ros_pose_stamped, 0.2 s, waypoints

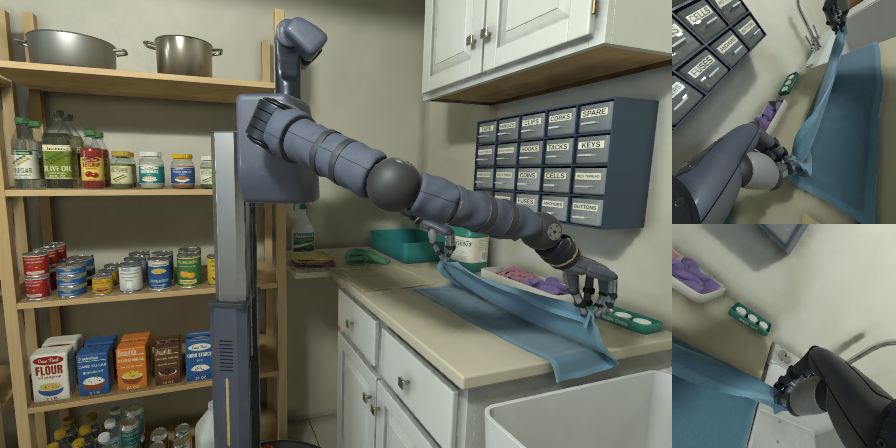R 741 -257 1008, 19 6 -98, 94 29 20, 0, tips 13 38 125, 21 52 126, 3 52 126, -13 47 122, -27 49 110. L 522 173 1016, 14 -4 -99, -94 31 -15, 0, tips 21 -45 123, 19 -60 127, 4 -49 124, -13 -47 122, -27 -49 109. Base. Camera 288 -1078 1286, -9 99 -13, 100 10 1
right_pose: {position: {x: 0.7409, y: -0.2569, z: 1.0084}, orientation: {x: 0.590, y: 0.801, z: 0.084, w: 0.059}}
right_gripper: {position: 0.0000}
right_thumb: {thumb_x: 0.0131, thumb_y: 0.0378, thumb_z: 0.1253}
right_index: {index_x: 0.0211, index_y: 0.0516, index_z: 0.1260}
right_middle: {middle_x: 0.0034, middle_y: 0.0517, middle_z: 0.1260}
right_ring: {ring_x: -0.0126, ring_y: 0.0472, ring_z: 0.1219}
right_little: {little_x: -0.0270, little_y: 0.0489, little_z: 0.1095}
left_pose: {position: {x: 0.5217, y: 0.1732, z: 1.0156}, orientation: {x: -0.583, y: 0.809, z: -0.056, w: 0.048}}
left_gripper: {position: 0.0000}
left_thumb: {thumb_x: 0.0206, thumb_y: -0.0452, thumb_z: 0.1230}
left_index: {index_x: 0.0186, index_y: -0.0603, index_z: 0.1274}
left_middle: {middle_x: 0.0042, middle_y: -0.0485, middle_z: 0.1235}
left_ring: {ring_x: -0.0128, ring_y: -0.0470, ring_z: 0.1219}
left_little: {little_x: -0.0274, little_y: -0.0494, little_z: 0.1094}
base: {forward: 0.0000, left: 0.0000, turn_left: 0.000}

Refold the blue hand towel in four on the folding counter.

right_pose: {position: {x: 0.7251, y: -0.2642, z: 1.0008}, orientation: {x: 0.584, y: 0.807, z: 0.075, w: 0.054}}
right_thumb: {thumb_x: 0.0194, thumb_y: 0.0750, thumb_z: 0.1068}
right_index: {index_x: 0.0190, index_y: 0.0299, index_z: 0.1161}
right_middle: {middle_x: 0.0047, middle_y: 0.0412, middle_z: 0.1204}
right_ring: {ring_x: -0.0126, ring_y: 0.0479, ring_z: 0.1218}
right_little: {little_x: -0.0275, little_y: 0.0493, little_z: 0.1095}
left_pose: {position: {x: 0.5018, y: 0.1654, z: 1.0063}, orientation: {x: -0.579, y: 0.812, z: -0.057, w: 0.049}}
left_thumb: {thumb_x: 0.0198, thumb_y: -0.0724, thumb_z: 0.1077}
left_index: {index_x: 0.0197, index_y: -0.0342, index_z: 0.1165}
left_middle: {middle_x: 0.0047, middle_y: -0.0430, middle_z: 0.1207}
left_ring: {ring_x: -0.0128, ring_y: -0.0469, ring_z: 0.1219}
left_little: {little_x: -0.0274, little_y: -0.0498, little_z: 0.1094}
